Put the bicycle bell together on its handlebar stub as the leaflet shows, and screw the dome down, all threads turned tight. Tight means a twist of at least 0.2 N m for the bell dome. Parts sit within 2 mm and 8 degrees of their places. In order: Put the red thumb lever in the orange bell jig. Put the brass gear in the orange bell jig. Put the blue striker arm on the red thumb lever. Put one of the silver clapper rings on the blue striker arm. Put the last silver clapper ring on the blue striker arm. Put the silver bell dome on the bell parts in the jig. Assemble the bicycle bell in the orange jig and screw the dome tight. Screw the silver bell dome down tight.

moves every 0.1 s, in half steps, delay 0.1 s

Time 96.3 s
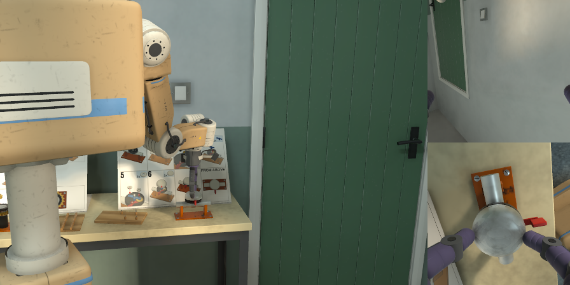C512 R482615588500600500498500400047t500468646i500532646e463557533 L303483491560507580420504559126t500575646i500426647e279514393

Rt500506499i500491498
R501500497500504500500
R501500497500524500500
R501500497501548502500i500492499
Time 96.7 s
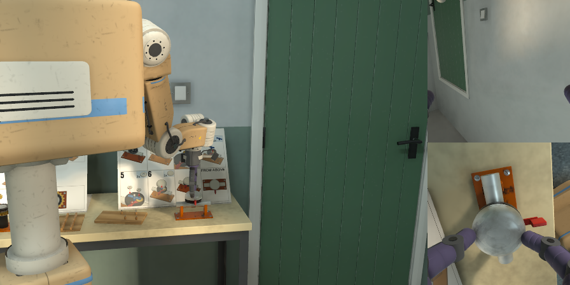C512 R482614588500600500492500400044t500469646i500530646e463558533 L303483491560507580420504559126t500575646i500426647e279514393

R501500497501578502500
R502500499500602500500
R502502499500614500500
R501502497500616500500
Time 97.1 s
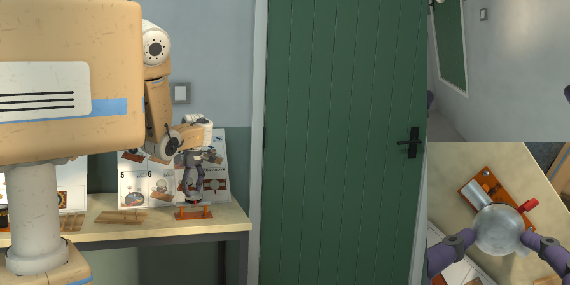C512 R482614588500600500433500426044t500469646i500530646e463559529 L303483491560507580420504559126t500575646i500426647e279514393

R501502497500616500500
R502502499500616500500
R502502499500618500500
R501502497500616500500
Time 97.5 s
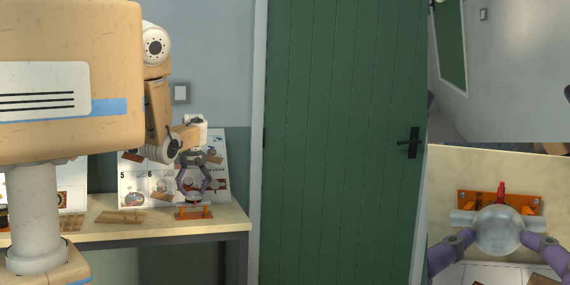C512 R482614588500600500400500497044t500469646i500529646e463561526 L303483491560507580420504559126t500575646i500426647e279514393

R501502497500618500500
R501502497500616500500
R502502499500616500500
R501502497501616502500
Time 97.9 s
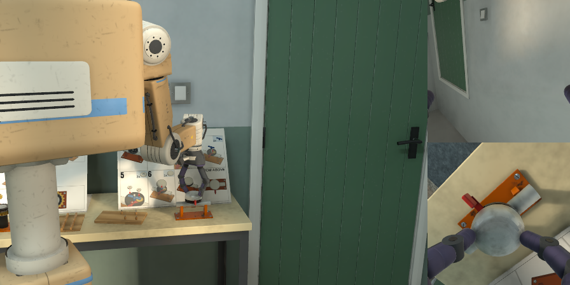C512 R482614588500600500429501571043t500469646i500529646e464561524 L303483491560507580420504559126t500575646i500426647e279514393

R501502497501618502500
R501502497500618500500
R502502499500616500500
R501502497500616500500
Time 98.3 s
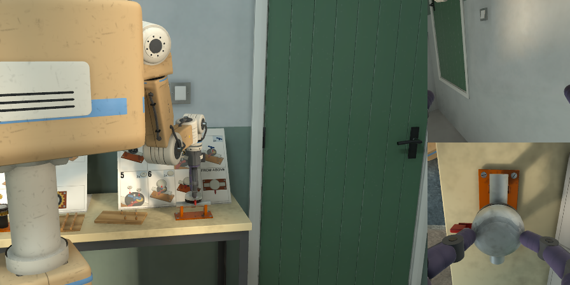C512 R483614588500600500504500600043t500469646i500529646e466562523 L303483491560507580420504559126t500575646i500426647e279514393

R501502497500616500500
R501502497500612500500
R501502497500596500500
R501502497500570500500
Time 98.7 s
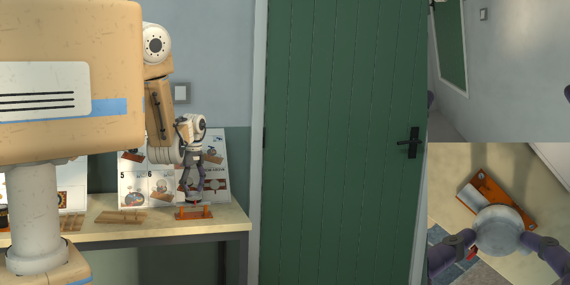C512 R483614588500600500571500570043t500469646i500529646e468561523 L303483491560507580420504559126t500575646i500426647e279514393

R501502497500540500500
hold
hold
R500498500t500504499i500495499
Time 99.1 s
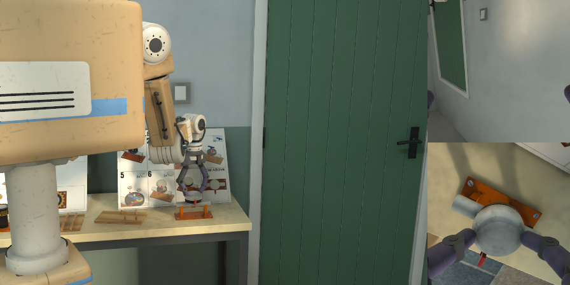C512 R483614588500600500582500557043t500470645i500529646e468561523 L303483491560507580420504559126t500575646i500426647e279514393

R500496500t500501500i500498500
R502498499t500499500i500501500
R501504497t500496500i500504500
R501510497t500494500i500506500
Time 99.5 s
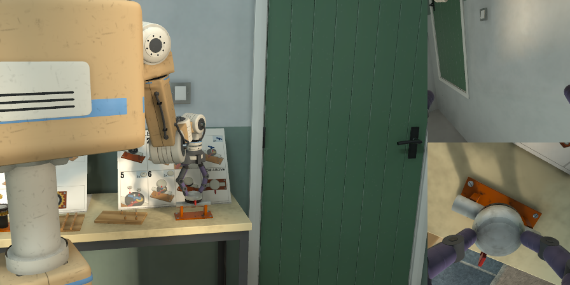C512 R483614588500600500582500557045t500468645i500531646e468561523 L303483491560507580420504559126t500575646i500426647e279514393

R501516497t500491500i500510500
R502516499t500491500i500509500
R502512499t500495500
Rt500500501i500501500
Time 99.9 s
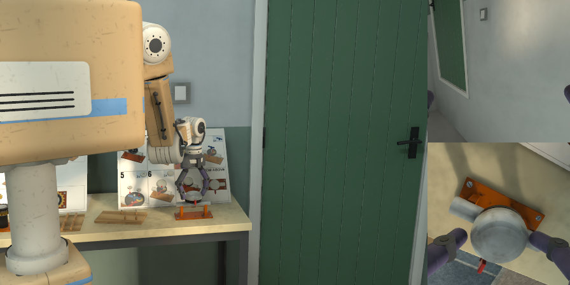C512 R483618588500600500582500557065t500459645i500541646e467561523 L303483491560507580420504559126t500575646i500426647e279514393

hold
R502498499i500498500
Rt500511500i500488501
Rt500503499i500496500
Rt500511498i500484498
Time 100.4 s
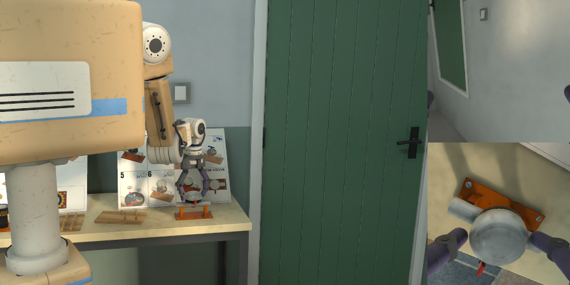C512 R483618588500600500582500557055t500464647i500536647e467561523 L303483491560507580420504559126t500575646i500426647e279514393

Rt500520495i500472492
Rt500526492i500463487
hold
Rt500527492i500462487
Ri500462486
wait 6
R504496498501516502500
R504496498501536502500
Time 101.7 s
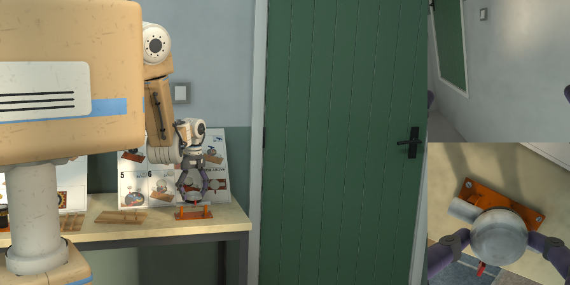C512 R483618588500600500584500554052t500466646i500534646e467561523 L303483491560507580420504559126t500575646i500426647e279514393

R502496499500562500500
R502496499500580500500
R502496499500570500500
R502496499498552501500
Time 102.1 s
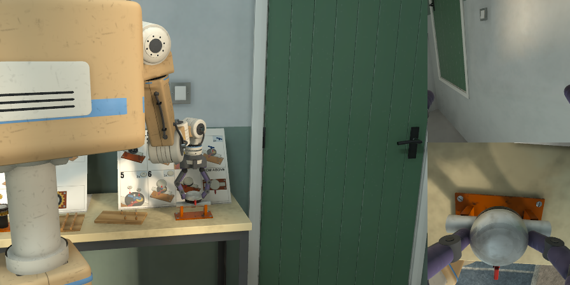C512 R483618588500600500600500509052t500466646i500534646e468561525 L303483491560507580420504559126t500575646i500426647e280514393

R502496499498538501500
R502496499500532500500
R501496497500528500500
R501496497500528500500
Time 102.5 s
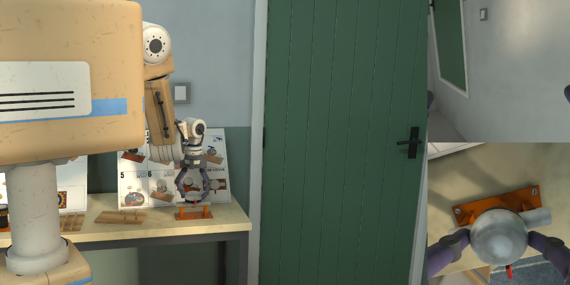C512 R483618588500600500599500484052t500466646i500534646e468560526 L303483491560507580420504559126t500575646i500426647e280514393

R501496497500528500500
R501496497500528500500
R501496497500530500500
R501496497501530502500
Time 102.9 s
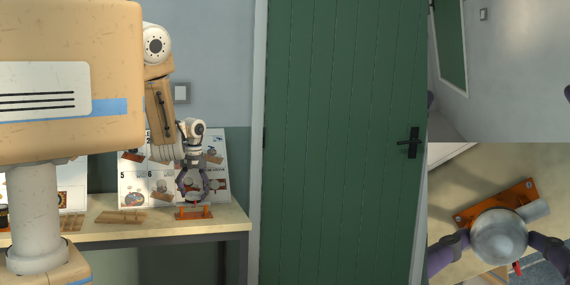C512 R483618588500600500593499464052t500466646i500534646e468560527 L303483491560507580420504559126t500575646i500426647e280514393

R501496497501530502500
R501496497500528500500
R501496497500522500500
R501496497500516500500
